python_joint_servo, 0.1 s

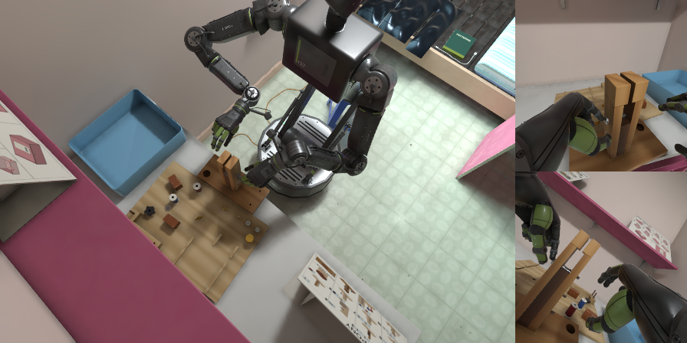R joints 68 42 -106 127 -30 -83 103, 495 -91 159, 76 10 -65, 64 8 76, 66, tips 15 6 125, 24 87 126, 6 88 126, -10 40 66, -21 39 60. L joints 27 19 -26 116 24 -72 55, 524 51 163, 20 -58 -79, -98 -11 -17, 15, tips 15 -25 124, 15 -68 125, 7 -43 74, -10 -40 66, -21 -39 59. Torso joints 404. Base. Camera 803 362 1261, -27 -24 -93, -67 74 1
right.servo_j([1.192, 0.726, -1.853, 2.209, -0.531, -1.457, 1.804])
right.gripper.move(0.066)
right.move_thumb(0.015, 0.006, 0.125)
right.move_index(0.024, 0.087, 0.126)
right.move_middle(0.006, 0.088, 0.126)
right.move_ring(-0.010, 0.040, 0.066)
right.move_little(-0.021, 0.039, 0.060)
left.servo_j([0.474, 0.331, -0.456, 2.030, 0.417, -1.252, 0.967])
left.gripper.move(0.015)
left.move_thumb(0.015, -0.025, 0.124)
left.move_index(0.015, -0.068, 0.125)
left.move_middle(0.007, -0.043, 0.074)
left.move_ring(-0.010, -0.040, 0.066)
left.move_little(-0.021, -0.039, 0.059)
torso.move(0.404)
base.move(0.000, 0.000, 0.000)

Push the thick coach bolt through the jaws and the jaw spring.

right.move_middle(0.006, 0.089, 0.126)
left.servo_j([0.380, 0.350, -0.470, 2.066, 0.303, -1.065, 0.926])
left.move_little(-0.022, -0.039, 0.058)
base.move(0.000, 0.000, 0.001)
